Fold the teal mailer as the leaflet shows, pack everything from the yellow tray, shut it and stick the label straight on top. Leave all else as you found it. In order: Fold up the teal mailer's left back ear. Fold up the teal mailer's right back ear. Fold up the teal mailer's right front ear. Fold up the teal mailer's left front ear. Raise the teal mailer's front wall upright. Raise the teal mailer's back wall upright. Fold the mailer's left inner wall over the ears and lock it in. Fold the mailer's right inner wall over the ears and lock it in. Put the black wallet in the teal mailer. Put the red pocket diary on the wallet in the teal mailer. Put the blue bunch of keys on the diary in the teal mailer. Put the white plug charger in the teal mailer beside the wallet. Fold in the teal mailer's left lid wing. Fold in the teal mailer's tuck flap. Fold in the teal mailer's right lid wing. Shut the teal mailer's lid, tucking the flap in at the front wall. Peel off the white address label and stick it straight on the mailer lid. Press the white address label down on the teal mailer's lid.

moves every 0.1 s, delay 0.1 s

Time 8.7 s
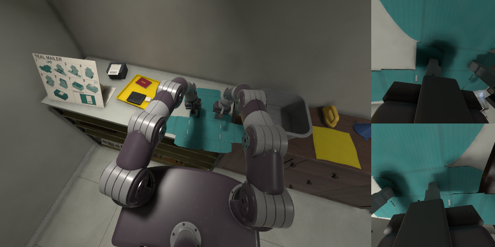C559 R547705387483598503597517484000e554601334 L517704392522597496596478485000e484602345 E509559

R532480495499500492500
R547491492498500490500
R554498490497500489500
R553501491498500488500
R541510493498500490500
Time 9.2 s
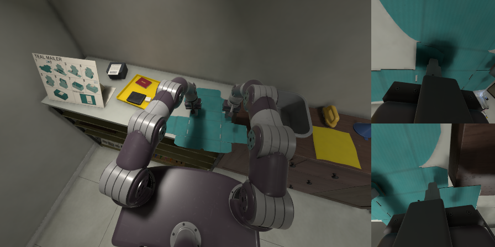C559 R563698384495600501599505484000e560594332 L517704392522597496596478485000e484602345 E509559

R525519495499500492500
R510518498499500495500
R499510500
R492504501
R490500502
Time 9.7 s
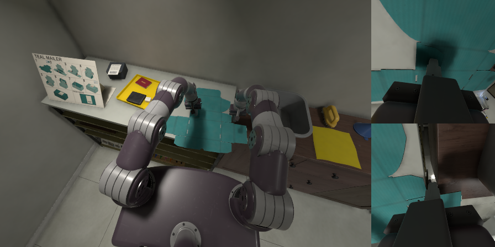C559 R578705381508600498598492485000e564600332 L517704391522597496596478485000e484602345 E509559

R492499501
R494498501
R493497501
R493495501
R493490501
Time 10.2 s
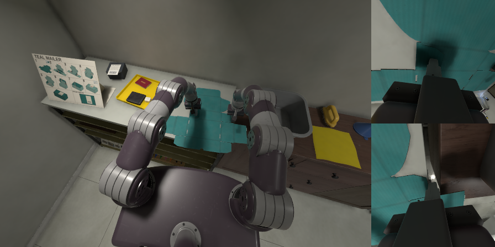C559 R575706382509600498598490484000e561600333 L516704391521598496596478485000e483602345 E509559

R492485501
R490479502501499502500
R489481500501499504500 L500504498
R486481501501500505500
R482481502501500506500
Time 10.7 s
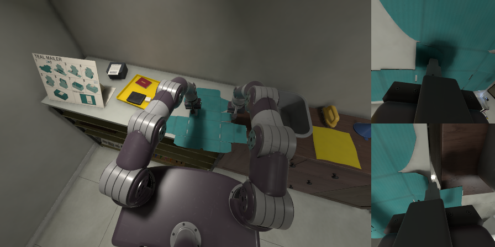C559 R573699382508600499599492485000e561594332 L517704392522598497596478485000e484602345 E509559

R476484503501500507500
R472489504501500508500
R469498505501500509500
R467506506501500509500
R469515506501500509500
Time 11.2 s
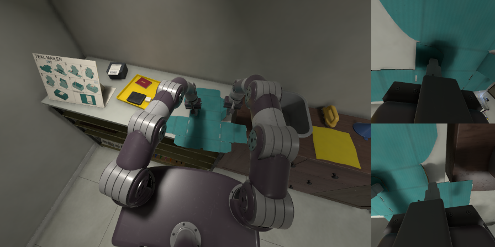C559 R564690384498600501599502485000e558588331 L517704392522598497596478485000e484602345 E509559

R473523506501500508500
R478522505501500508500
R483520502502500508500
R489520501502500506500
R494518500501500504500
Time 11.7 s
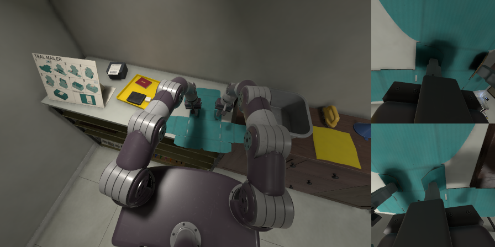C559 R550698387483599502597517485000e556597333 L517704392522598496596478485000e484602345 E509559

R497511500
hold
hold
L501485498
L500467495499500500500
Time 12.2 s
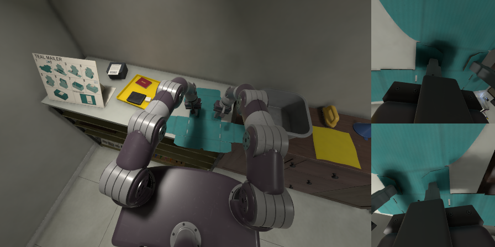C559 R547703387478598503596522485000e556601334 L517704392522598497596478485000e485602345 E509559

L498459486499500501500
L494465472498500502500
L491483457497500502500
L489501447497500502500
L488510442497501502500
